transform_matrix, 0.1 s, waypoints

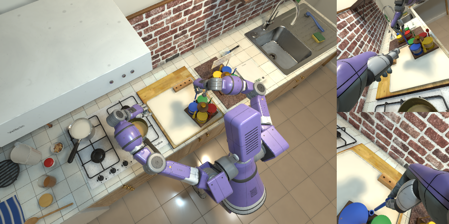R 555 -82 219, -3 2 -100, 99 13 -3, 0, tips 15 36 125, 17 50 125, 7 45 63, -10 43 55. L 558 333 299, 0 -10 -100, -31 95 -9, 0, tips 65 -95 80, 23 -80 105, 5 -84 111, -13 -79 106. Base. Camera 96 435 1411, 33 -21 -92, -53 -85 1
right matrix: -0.128 0.991 -0.030 0.555 0.991 0.129 0.021 -0.082 0.025 -0.027 -0.999 0.219; gripper: 0.000; thumb: 0.015 0.036 0.125; index: 0.017 0.050 0.125; middle: 0.007 0.045 0.063; ring: -0.010 0.043 0.055
left matrix: -0.950 -0.313 0.002 0.558 -0.312 0.945 -0.096 0.333 0.028 -0.092 -0.995 0.299; gripper: 0.000; thumb: 0.065 -0.095 0.080; index: 0.023 -0.080 0.105; middle: 0.005 -0.084 0.111; ring: -0.013 -0.079 0.106
base: 0.000 0.000 0.000

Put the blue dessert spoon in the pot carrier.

right matrix: -0.129 0.991 -0.032 0.556 0.991 0.130 0.022 -0.082 0.026 -0.029 -0.999 0.203; thumb: 0.019 0.049 0.120; index: 0.018 0.045 0.123; middle: 0.007 0.044 0.063; ring: -0.010 0.042 0.056
left matrix: -0.949 -0.315 -0.001 0.558 -0.313 0.944 -0.099 0.333 0.032 -0.094 -0.995 0.300; index: 0.023 -0.081 0.105; middle: 0.005 -0.085 0.111; ring: -0.014 -0.078 0.106
base: 0.000 -0.001 0.000
